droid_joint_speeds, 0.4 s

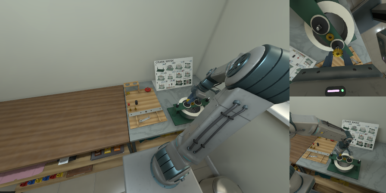R joints 80 19 34 112 7 57 70, 370 -291 189, 15 25 -96, -85 52 0, 32. Torso joints 534. Base. Head -14 46. Camera 2 130 697, 68 -17 -72, -25 -97 0

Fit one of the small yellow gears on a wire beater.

[-0.01, 0.03, -0.01, 0.02, 0.01, -0.05, 0.00, 0.78, 0.000, 0.000, 0.000, 0.000, 0.00, 0.00]
